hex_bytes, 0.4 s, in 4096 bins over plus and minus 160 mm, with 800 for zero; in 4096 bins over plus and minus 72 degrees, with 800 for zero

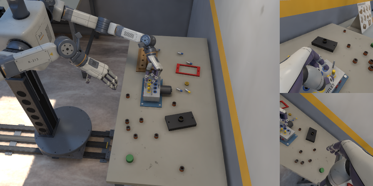R -159 772 692, 0 100 0, 100 0 -8, 96, tips 15 -12 123, 21 106 124, 4 106 125, -13 107 122, -28 104 102. L 58 1027 935, -35 77 -53, -81 3 58, 8, tips 16 -31 125, 15 -63 125, 7 -44 67, -10 -42 60, -22 -40 55. Base. Camera 1144, 0 77 63, 100 0 0

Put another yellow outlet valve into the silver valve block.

80080080080080080000080080080080080080080080080080080080080080080064F9AC55A7C26EF855ED17F27F87FE8008008007FE80382E80181E83F80B816824800800800
